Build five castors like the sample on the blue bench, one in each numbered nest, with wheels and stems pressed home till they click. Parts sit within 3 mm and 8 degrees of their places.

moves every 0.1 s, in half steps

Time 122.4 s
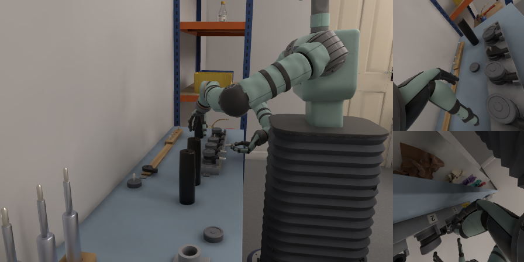C514 R543597575400499505495542410001t513533604i518545605m503550605e581548653 L506578565500600500554500416081t513508604i518413605m504413606e533531473

R499500508500488500500
R500498502
hold
Rt499505498m500496498
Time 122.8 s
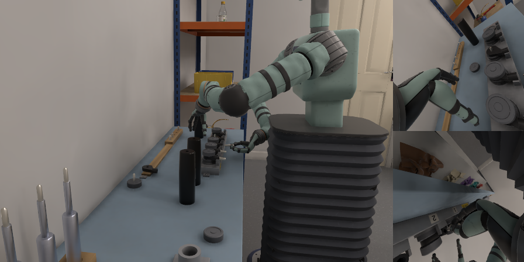C514 R543597576400499502498542409001t513533604i518545605m503550605e579545655 L506578565500600500554500416081t513508604i518413605m504413606e533531473

hold
hold
hold
R498496498
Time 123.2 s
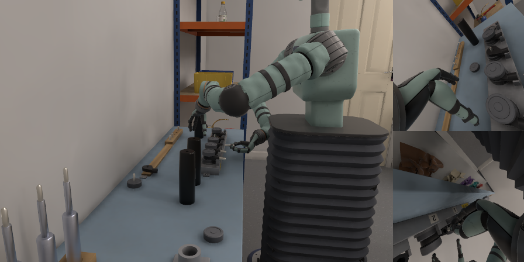C514 R543597576400499502498542409001t513533604i518544605m503550605e579545655 L506578565500600500554500416081t513508604i518413605m504413606e533531473

R496496499
R492496499
R490496499
R490498501
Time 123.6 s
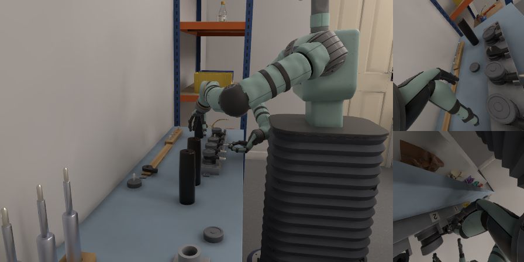C514 R541597576400499502498542409001t513533604i518544605m503550605e578545655 L506578565500600500554500416081t513508604i518413605m504413606e533531473

R488498502
R482498503
R478498503
R486496502t498504499
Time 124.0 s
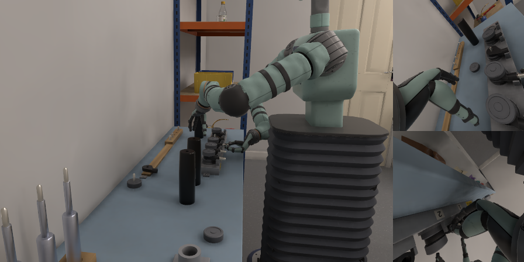C514 R537597577400499502498542409001t513533604i518544605m503550605e577543655 L506578565500600500554500416081t513508604i518413605m504413606e533531473

hold
hold
hold
hold
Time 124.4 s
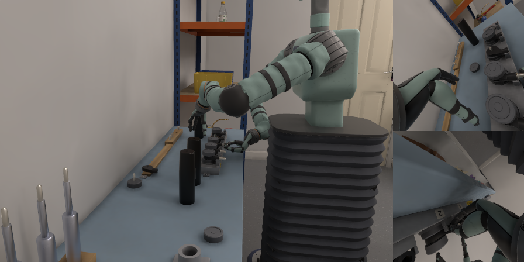C514 R537597577400499502498542409001t512533604i518544605m503550605e577543655 L506578565500600500554500416081t513508604i518413605m504413606e533531473

Rt499503499i500500501m501497499
Rt499502499m501498499
Rt500501500i500500499m500499500
Rt500499500i500500499m499500500
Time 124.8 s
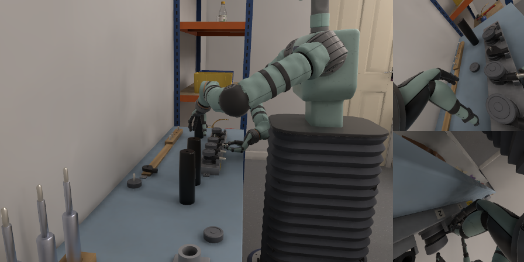C514 R537597577400499502498542409002t512532604i518544605m503551605e577543655 L506578565500600500554500416081t513508604i518413605m504413606e533531473

Rt500499500i500501499m499501500
Rt500498500i500502500m500502500
Rt500497500i500503500m500503499
Rt500494500i500509501m500506500
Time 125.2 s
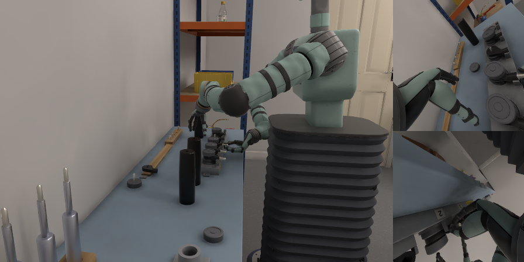C514 R537597577400499502498542409007t512530604i518547604m503553605e577543655 L506578565500600500554500416081t513508604i518413605m504413606e533531473

Rt500492500i500512500m500506500
Ri500509500m501504500
Ri500504500m501501500
R504498497m501499500
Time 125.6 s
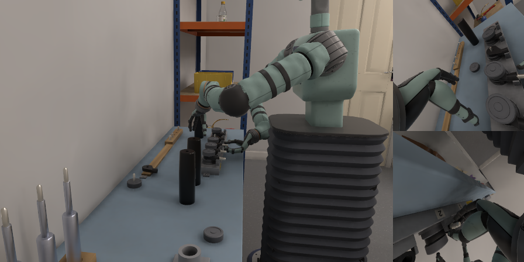C514 R537597577400499502498542409022t512523604i518557605m503558605e577543655 L506578565500600500554500416081t513508604i518413605m504413606e533531473

R512498498e499502496
R522496497e504504497
R523494493e506508497
R517492490e504508497
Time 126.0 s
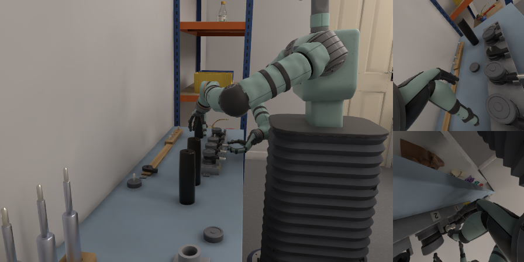C514 R541597576400499502498542409021t512523604i518557605m504557605e577544655 L506578565500600500554500416081t513508604i518413605m504413606e533531473

R509492493500500502500e502504498
hold
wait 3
Rt500502500i500499500m500498500
Rt500504500i500496500m500496500
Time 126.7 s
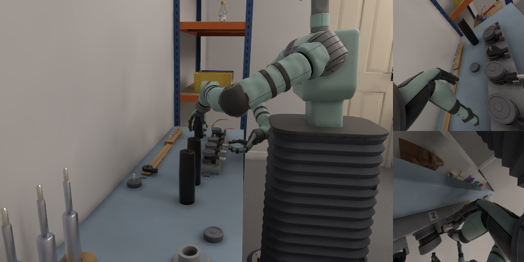C514 R541596575400498502498542409020t512523604i518556605m504556605e578545654 L506578565500600500554500416081t513508604i518413605m504413606e533531473

Rm500496500
Rt500503500i500496500m500496500
Rt500503500i500496500m500496500
Rt500503500i500496500m500496500
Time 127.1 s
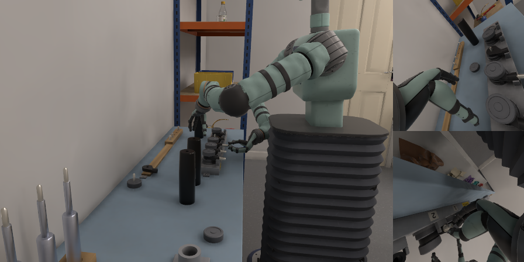C514 R541596575400498502498542409011t512528604i518551605m504551605e578545654 L506578565500600500554500416081t513508604i518413605m504413606e533531473

Rt500503500i500496500m500495500
Rt500503500i500496500m500495500
Rt500503500i500496500m500495500
Rt500504500i500496500m500495500
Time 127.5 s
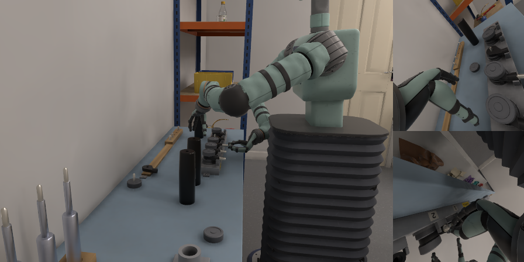C514 R541596575400498502498542409002t513531604i518546605m504545605e578545654 L506578565500600500554500416081t513508604i518413605m504413606e533531473

Ri500496500
Rt500504500i500496500
R500498500t500504500
R492498501t500502499i499498499m500499499
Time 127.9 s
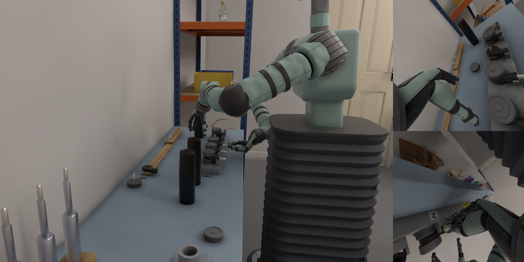C514 R541596575400498502498542409000t513534605i518543606m504542605e578544654 L506578565500600500554500416081t513508604i518413605m504413606e533531473

R484498502t502514494i498489495m500494497
R482498503t502519492i498486494m500492497
R482500503t502513495i500490496m500495498
R486500504t501506498i499493498m500498500
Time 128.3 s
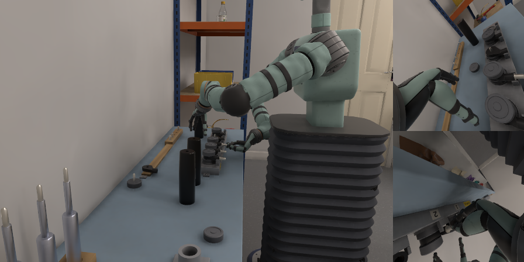C514 R539596575400498502498542409000t512538603i519541605m503539604e577544654 L506578565500600500554500416081t513508604i518413605m504413606e533531473

R497500505t502506498
R508500503t502507497i498493497m501498499
R518498501t502510496i499491496
R518496499t502511496i499489496
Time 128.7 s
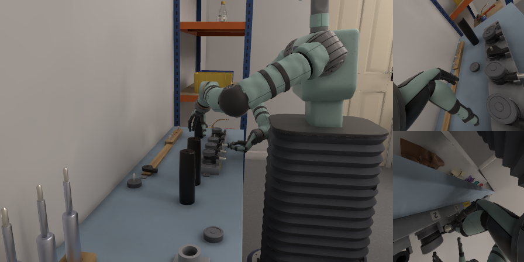C514 R541597576400498502498542409000t512537603i518542605m503540605e578544655 L505579565500600500554500416081t513508604i518413605m504413606e533531473

Rt502512495m500497498
R506496499t502513495i498489496m500496498
hold
Rt503514494
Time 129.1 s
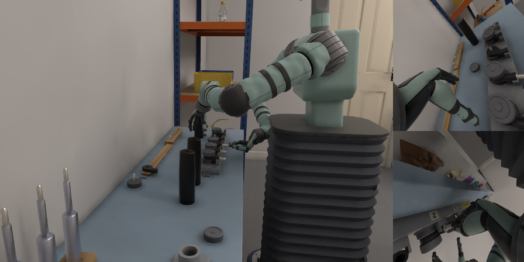C514 R542596576400498502498542409000t510537604i515541605m503540605e579544655 L506578565500600500554500416081t513508604i518413605m504413606e533531473

Rt504513495m501497498
R500498500t505514495m501496498
Rt504509497i502494498m501498499
R502498500t503501499i503499500m500501500
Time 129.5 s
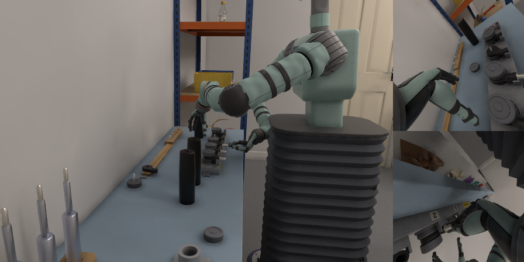C514 R541596576400498502498542409000t510536604i517541605m503541605e579544655 L506578565500600500554500416081t513508604i518413605m504413606e533531473

Rt502500499i503501500
Rt501501499i501500500
hold
R506498499t501500499i500502500m500502500
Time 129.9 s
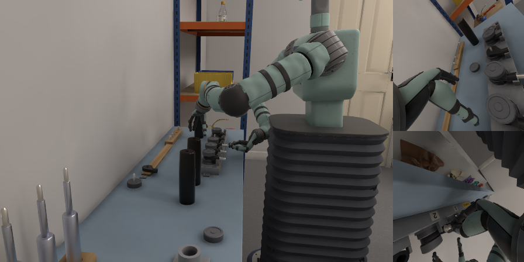C514 R542597576400498502498542409000t511535603i518541605m503542605e579544655 L506578565500600500554500416081t513508604i518413605m504413606e533531473

R512496498498502498500t500492501i502510502m499509501
R518488497493508493500t500483501i501519502m500518502
R520478495484516488500t501481501i501521501m500518501e514508502
R516468496473526480500t501487500i499515499m501512499
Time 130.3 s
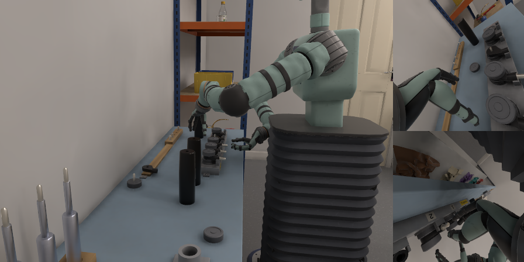C514 R545594576401506511492534406027t512519604i519558607m503559606e581546656 L506578565500600500554500416081t513508604i518413605m504413606e533531473

R506456497464534471500
R498448500459540467500i499503499
R496446501457544466500m500501500
R494446501455544466500t500501500i500500499e531526492
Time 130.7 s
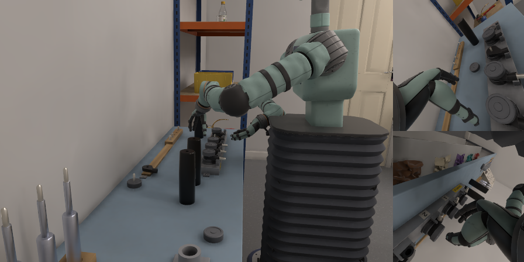C514 R545584577414539533468509406034t512515604i518563606m503562605e590550656 L506578565500600500554500416081t513508604i518413605m504413606e533531473

R494446503455542466500i499499499e526526486
R491448505455542466500e529530480
R487454510457544466500e529532474
R482466519457544464500e525528474
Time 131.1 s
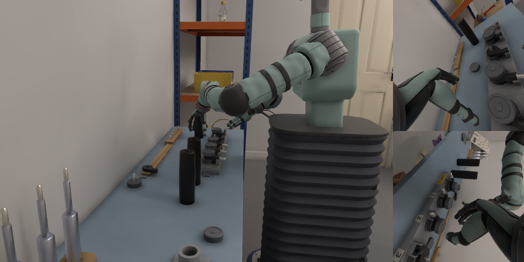C514 R543575579442572538438492422033t512517604i517562605m503562605e596557652 L506578565500600500554500416081t513508604i518413605m504413606e533531473

R476478528455546464500e522522483
R471486536453546464500
R469490539455544466500
R469494539459540467500
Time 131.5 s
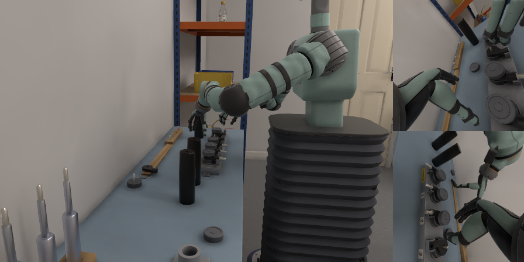C514 R537574587477595522413490451033t512517604i517562605m503562605e600560649 L506578565500600500554500416081t513508604i518413605m504413606e533531473

R469496541461536467500
R473500538468520470500
R475504536477496477500
R478508531486474488500
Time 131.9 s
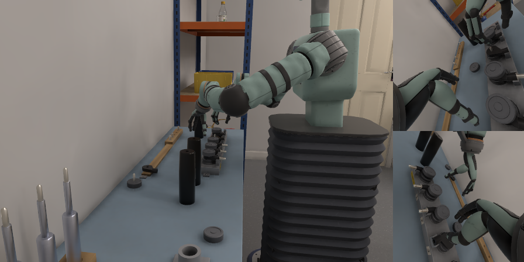C514 R531575594499600502409500458033t512517604i517562605m503562605e600557653 L506578565500600500554500416081t513508604i518413605m504413606e533531473

R483514525493456495500
R488516518498454500500
R493512511500466502500
R497506505500480500500
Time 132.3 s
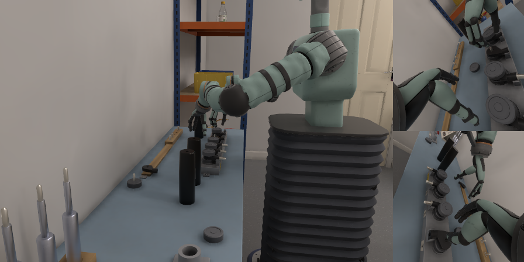C514 R529578598500600500425500434033t512517604i517562605m503562605e599550660 L506578565500600500554500416081t513508604i518413605m504413606e533531473

R500500500500492500500
hold
hold
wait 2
R504498497
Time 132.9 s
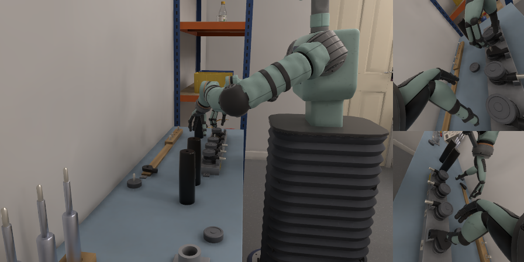C514 R529578598500600500426500433033t512517604i517562605m503562605e599550661 L506578565500600500554500416081t513508604i518413605m504413606e533531473

hold
hold
hold
B500497500
B500486500
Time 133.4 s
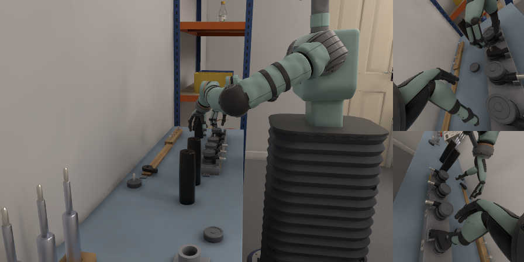C514 R529578598500600500426500433033t512517604i517562605m503562605e599550661 L506578565500600500554500416081t513508604i518413605m504413606e533531473

B499470500
B499457500
B499449500
B499446500
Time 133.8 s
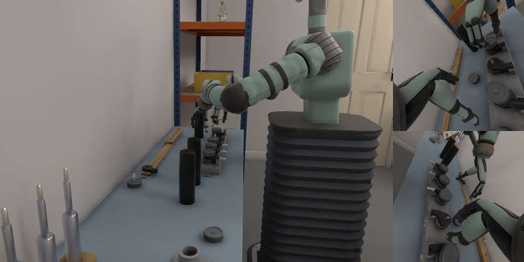C514 R532578615500600500426500433033t512517604i517562605m503562605e603550679 L509578582500600500554500416081t513508604i518413605m504413606e536531491

B499448500
B500456500
B500467500
B500482500
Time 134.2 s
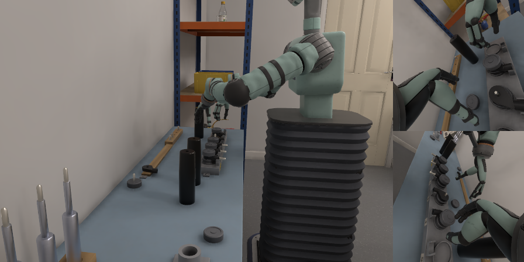C514 R535579636500600499426500433033t512517604i517562605m503562605e605550697 L511578603500600499554500416081t513508604i518413605m504413606e539531509

hold
hold
hold
hold
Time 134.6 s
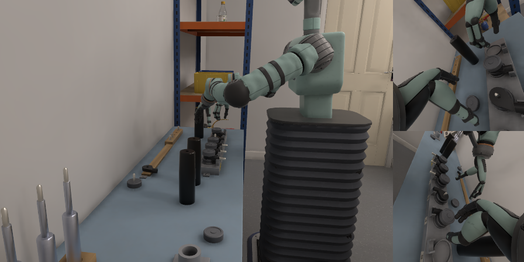C514 R534578635500600500426500433033t512517604i517562605m503562605e605550699 L511578602500600500554500416081t513508604i518413605m504413606e539531510

hold
hold
hold
hold
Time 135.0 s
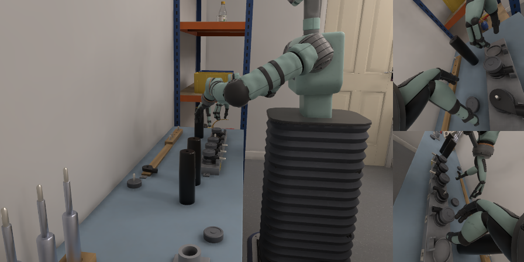C514 R535579636500600500426500433033t512517604i517562605m503562605e605550699 L512578603500600500554500416081t513508604i518413605m504413606e539531511

hold
hold
hold
hold
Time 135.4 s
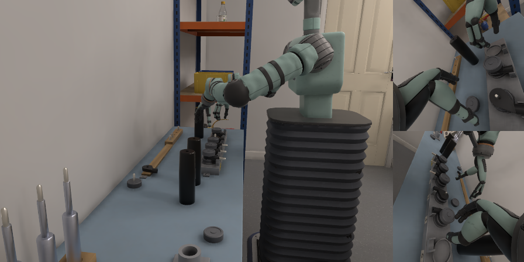C514 R535578636500600500426500433033t512517604i517562605m503562605e605550699 L511578603500600500554500416081t513508604i518413605m504413606e539531511

hold
hold
hold
L502488486500496500500
L503476467500488500500
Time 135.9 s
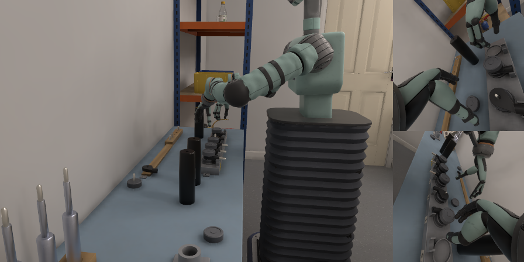C514 R535579636500600500426500433033t512517604i517562605m503562605e605550699 L512577602500600500555500417081t513508604i518413605m504413606e539531510

L504460441500480500500
L503444419500472500500
L502434403500466500500
L506428396500464500500
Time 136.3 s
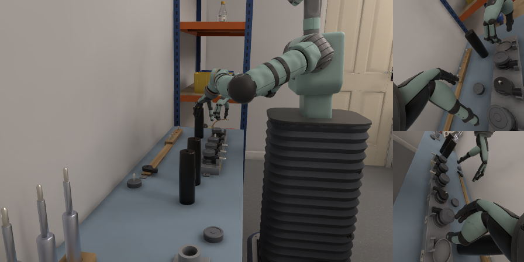C514 R535578636500600500426500433033t512517604i517562605m503562605e605550699 L512566585499600501571501429081t513508604i518413605m504413606e542525495

L505428394498462498500
L503428393498462498500
L503428393500462498500
L505432392500462498500
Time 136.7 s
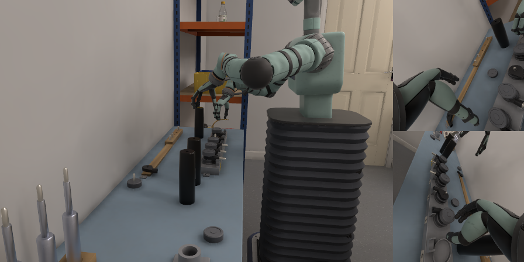C514 R535579636500600500426500433033t512517604i517562605m503562605e605550699 L513551562499600501588501453081t513508604i518413605m504413606e550510477

L504446388498462498500
L504460384498462498500
L506476382498462498500
L505490378498462500500
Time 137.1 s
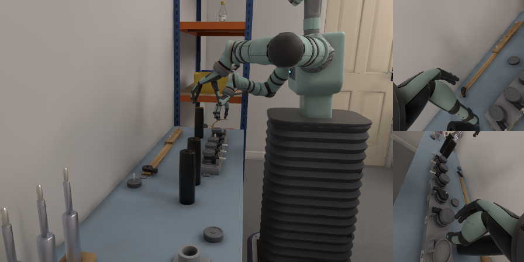C514 R535578636500600500426500433033t512517604i517562605m503562605e605550699 L514542537500600500598500480081t513508604i518413605m504413606e566495463

L505494376500466500500
L505496376500470498500
L505496380498478498500
L504498386498486500500
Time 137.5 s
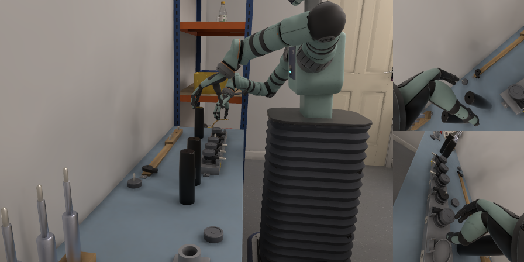C514 R535578636500600500426500433033t512517604i517562605m503562605e605550699 L515542509500600501600500502081t513508604i518413605m504413606e587477457

L504498384
L503498380
L506510384
L504526388
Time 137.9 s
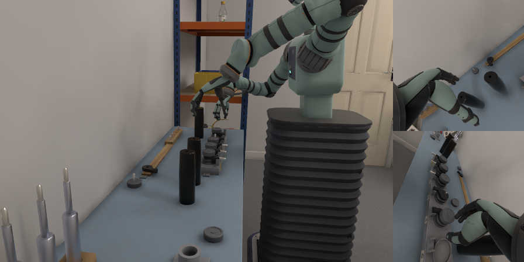C514 R535578636500600500426500433033t512517604i517562605m503562605e605550699 L516544484500600500600500504081t513508604i518413605m504413606e599463461

L504548396
L505568404
L503580409
L504582415
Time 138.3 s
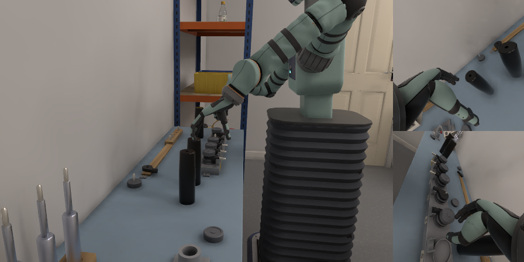C514 R535578636500600500426500433033t512517604i517562605m503562605e605550699 L516558461500600501600500504081t513508604i518413605m504413606e596468459

L504570429
L504556441
L505548447
L505548449
